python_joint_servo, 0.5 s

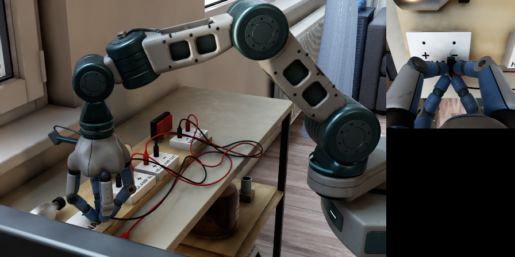R joints -41 31 35 78 1 67 169, 637 184 65, 0 0 -100, -94 -35 0, 13, tips 0 -18 157, 19 0 157, 0 14 154, -13 0 154. Torso joints 436. Base. Camera 469 1042 576, 0 -93 -37, -100 0 0
arm.servo_j([-0.716, 0.548, 0.608, 1.354, 0.011, 1.178, 2.944])
arm.gripper.move(0.013)
arm.move_thumb(0.000, -0.018, 0.157)
arm.move_index(0.019, 0.000, 0.157)
arm.move_middle(0.000, 0.014, 0.154)
arm.move_ring(-0.013, 0.000, 0.154)
torso.move(0.436)
base.move(0.000, 0.000, 0.000)

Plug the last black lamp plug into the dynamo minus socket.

arm.servo_j([-0.721, 0.554, 0.614, 1.373, 0.010, 1.154, 2.945])
arm.gripper.move(0.020)
arm.move_thumb(0.000, -0.019, 0.157)
arm.move_index(0.020, 0.000, 0.157)
arm.move_middle(0.000, 0.019, 0.157)
arm.move_ring(-0.019, 0.000, 0.157)
